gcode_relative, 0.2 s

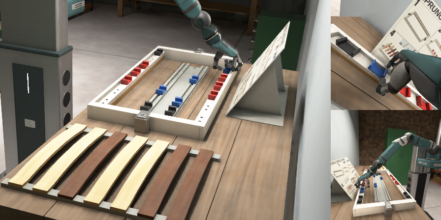R 150 -719 44, 8 -4 -100, 0 -100 4, 23, tips 17 20 107, 17 73 107, 7 44 68. Base. Camera -1661 -948 649, 89 23 -40, 28 -96 7

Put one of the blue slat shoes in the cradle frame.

G91 G1 X0.7 Y-0.6 Z4.2 A0.0 B0.0 C0.0 S23.6
M100 (index) -0.3 1.1 -0.1
M100 (middle) 0.0 -0.1 5.0
